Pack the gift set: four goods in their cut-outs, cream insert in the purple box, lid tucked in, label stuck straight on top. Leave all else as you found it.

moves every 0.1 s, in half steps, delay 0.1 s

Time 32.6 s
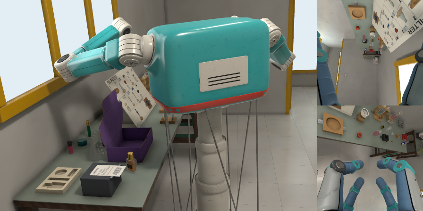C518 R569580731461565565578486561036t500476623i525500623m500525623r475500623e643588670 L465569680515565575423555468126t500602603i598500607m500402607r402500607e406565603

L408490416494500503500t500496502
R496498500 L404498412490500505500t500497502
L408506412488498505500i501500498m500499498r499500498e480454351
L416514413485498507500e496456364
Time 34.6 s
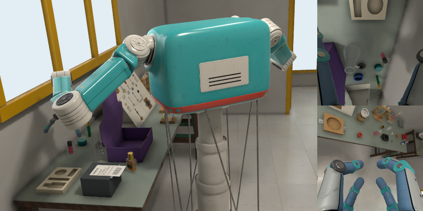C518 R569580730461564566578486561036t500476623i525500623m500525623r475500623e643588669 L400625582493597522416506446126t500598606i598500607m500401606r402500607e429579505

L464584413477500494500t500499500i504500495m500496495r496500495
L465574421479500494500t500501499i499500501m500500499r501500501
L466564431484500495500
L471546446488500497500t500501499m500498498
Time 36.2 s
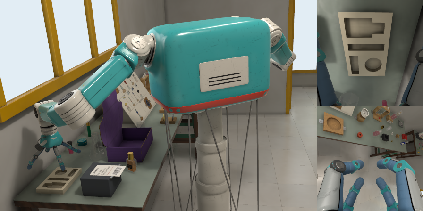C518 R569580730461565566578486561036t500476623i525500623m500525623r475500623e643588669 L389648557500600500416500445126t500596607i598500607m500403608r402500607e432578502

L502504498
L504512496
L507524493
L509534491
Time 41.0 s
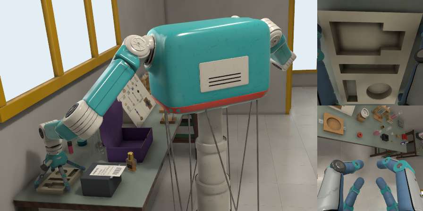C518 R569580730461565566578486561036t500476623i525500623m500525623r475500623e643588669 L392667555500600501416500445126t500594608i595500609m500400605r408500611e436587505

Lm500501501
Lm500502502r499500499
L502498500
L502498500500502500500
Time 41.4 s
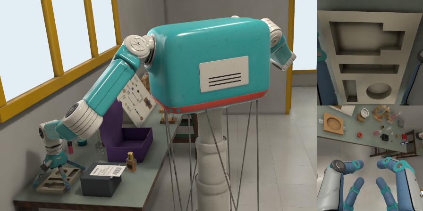C518 R569580730461565566578486561036t500476623i525500623m500525623r475500623e643588669 L392667555500600501416500445126t500597606i599500606m500400605r402500606e436587505

L504498500
hold
L502500500
Lt500496503i501500499m500503502r504500503
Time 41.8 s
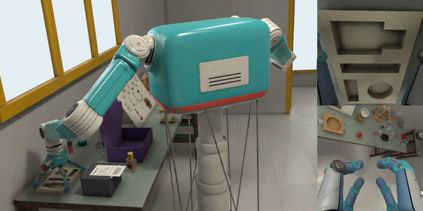C518 R569580730461565566578486561036t500476623i525500623m500525623r475500623e643588669 L392667555500600501416500446126t500597606i599500606m500402606r402500606e436587504

L500498500t500495504i492500505m500504503r505500504
Lm500505503r505500503
Li493500504m500505503r505500503
Lt500499501m500505503r504500502
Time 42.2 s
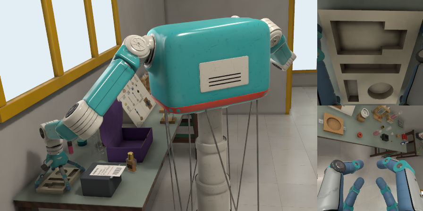C518 R569580730461565566578486561036t500476623i525500623m500525623r475500623e643588669 L392668555500600501416501446126t500593609i591500611m500407610r407500610e436587504

L500498500t500497503
Lt500498502i494500504m500505504r505500504
Lt500496503i497500503m500503503r503500503
Lt500493505i495500504m500505504r505500504
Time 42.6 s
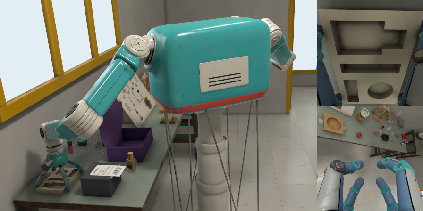C518 R569580730461565566578486561036t500476623i525500623m500525623r475500623e643588669 L392668555500600501416500446126t500591612i588500613m500411613r412500613e436587504

Lt500496503i495500504m500501500r506500504
Lt500498501i496500502m500505503r504500502
Lt500496502i492500504m500510505r508500504
Lt500492504i487500506m500515508r512500506
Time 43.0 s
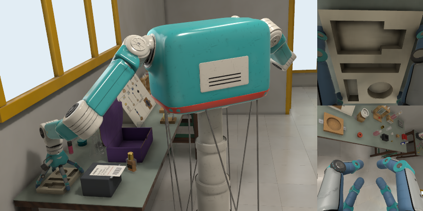C518 R569580730461565566578486561036t500476623i525500623m500525623r475500623e643588669 L392667555500600501416500446126t500588613i586500615m500413614r414500615e436587504

Lt500491505i486500507m500516508r514500507
hold
Lm500514506
hold
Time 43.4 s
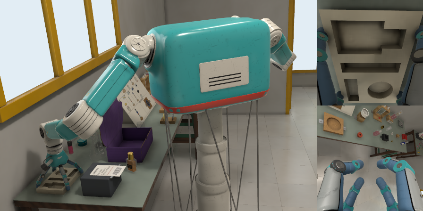C518 R569580730461564566578486561036t500476623i525500623m500525623r475500623e643588669 L392667555500600501416501446126t500587614i584500616m500415615r415500616e436587504

Li489500505m500513506
hold
hold
L500496500
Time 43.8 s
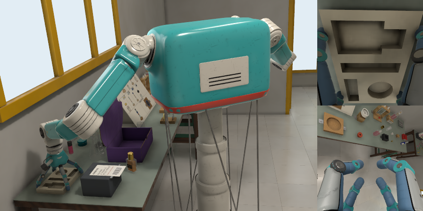C518 R569580730461565566578486561036t500476623i525500623m500525623r475500623e643588669 L392667555500600501416501446126t500587614i584500616m500415615r415500616e436587504

L500492500
L502484502500498500500
L504480504500494500500
L509482511500484500500
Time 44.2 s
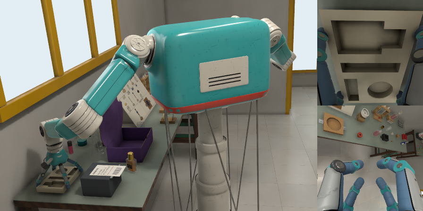C518 R569580730461565566578486561036t500476623i525500623m500525623r475500623e643588669 L393665556500600501416501445126t500587614i584500616m500415615r416500616e436587504

L512488521500476500500
L517492529500470498500
L521494530500466498500
L521496532500464500500
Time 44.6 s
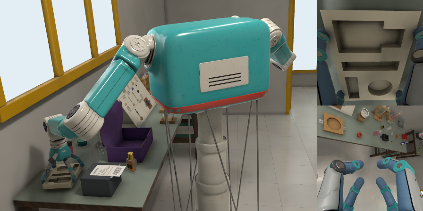C518 R569580730461565566578486561036t500476623i525500623m500525623r475500623e643588669 L396663561500600501428501430126t500586615i583500616m500417616r417500617e437588505

L521498530502464500500
L521498530502466498500e516534519
L519498528500468498500
L514502525500474500500
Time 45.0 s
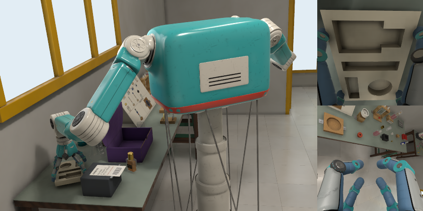C518 R569580730461564566578486561036t500476623i525500623m500525623r475500623e643588669 L400663567500600501449501414126t500586615i583500616m500417616r417500617e439595508

L512508517500482500500
L505512508500490500500
L502514502
L500510500t500493504i490501505r512501505
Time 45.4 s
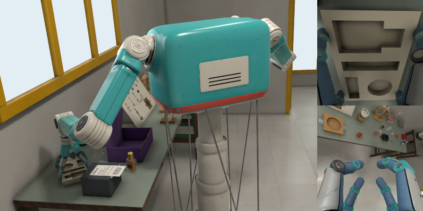C518 R569580730461565566578486561036t500476623i525500623m500525623r475500623e643588669 L402666570500600501460501408126t500586615i583500616m500417616r417500617e441599511

L500506500t500494503i492501504m500508504r509501504
L500506498t500498501i498500501m500503501r503500501
Lt500501500i501500500m500499500r499500500
Lt500502498i502500498m500498498r498500499
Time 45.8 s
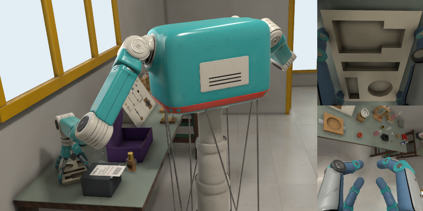C518 R569580730461564566578486561036t500476623i525500623m500525623r475500623e643588669 L402667571499600501460501408126t500587614i583500616m500416616r415500615e442600511

Lt500503498i503500498m500497498r497500499
Lt500503497i504500497m500496497r497500498
Lt500505496i507500495m500493496r493500495
Li507500496r495500496
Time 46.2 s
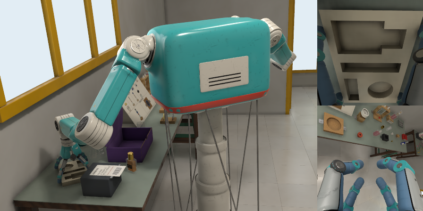C518 R569580730461565566578486561036t500476623i525500623m500525623r475500623e643588669 L402667570500600501460501408126t500590611i587500613m500412613r411500613e441600512

Lt500501499i505500497
Li502500499
hold
hold
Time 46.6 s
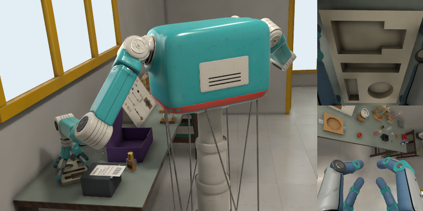C518 R569580730461565566578486561036t500476623i525500623m500525623r475500623e643588669 L402667570500600501460501409126t500593609i593500610m500407610r407500610e441600512

L500490500
L500480500
L500466500502500502500
L498454502503502506500
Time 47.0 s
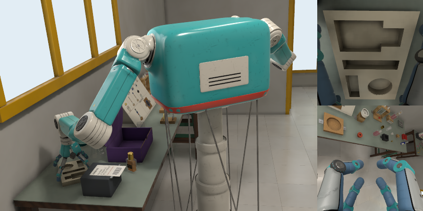C518 R569580730461565566578486561036t500476623i525500623m500525623r475500623e643588669 L402665571500600501460501409126t500592609i593500610m500407610r407500610e441599511

L495444509505506516500
L491440517511510527500
L486440525514518541500
L483442532517524551500e532494477
